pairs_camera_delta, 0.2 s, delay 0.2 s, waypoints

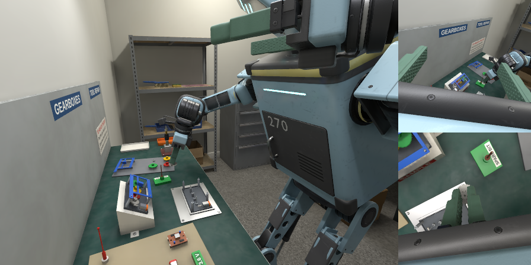R -103 107 765, -32 91 27, -5 -30 95, 10. L 63 -130 279, -79 -10 60, 61 -20 77, 110. Base. Camera 460, -2 -95 -30

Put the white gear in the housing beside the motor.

R: position x=+30 y=+12 z=-41 rotation rx=+0.2 ry=+0.9 rz=+0.5 grip=-2 | L: position x=+0 y=+0 z=+0 rotation rx=+0.1 ry=+0.0 rz=-0.1 | base forward=-1 left=+0 turn_left=+0.0
